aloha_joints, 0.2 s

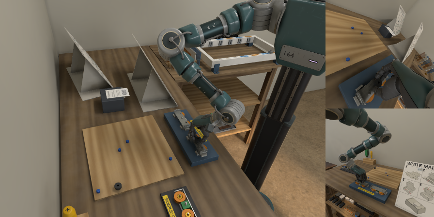R joints 70 39 -124 119 56 -97 -171, 309 -200 65, -1 0 -100, -8 -100 0, 21, tips 15 29 125, 24 65 126, 6 65 126, -10 41 66, -21 39 59. Torso joints 883. Base. Camera 968 119 754, -63 -49 -60, -64 77 4
[1.224, 0.674, -2.167, 2.070, 0.978, -1.699, -2.978, 0.22, 0.015, 0.029, 0.125, 0.024, 0.065, 0.126, 0.006, 0.065, 0.126, -0.010, 0.041, 0.066, -0.021, 0.039, 0.059, 0.883, 0.000, 0.000, 0.000]

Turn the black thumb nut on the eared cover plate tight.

[1.191, 0.692, -2.077, 2.006, 1.116, -1.700, -2.850, 0.10, 0.016, 0.039, 0.122, 0.023, 0.059, 0.124, 0.006, 0.061, 0.124, -0.010, 0.041, 0.064, -0.021, 0.039, 0.058, 0.883, 0.000, 0.000, 0.000]
